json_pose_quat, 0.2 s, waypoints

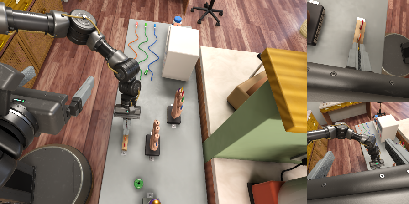R 397 -39 545, 34 86 -37, 93 -36 4, 110. L 534 32 38, -18 -66 -73, -97 26 0, 2. Camera 493 -297 863, 20 48 -85, 97 -21 11
{"right": {"position": [0.397, -0.039, 0.545], "rotation": [0.303, -0.676, -0.480, -0.470], "gripper": 0.110}, "left": {"position": [0.534, 0.032, 0.038], "rotation": [0.292, 0.566, -0.737, 0.224], "gripper": 0.002}}

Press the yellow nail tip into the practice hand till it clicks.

{"left": {"position": [0.534, 0.032, 0.048], "rotation": [0.292, 0.566, -0.738, 0.223], "gripper": 0.000}}
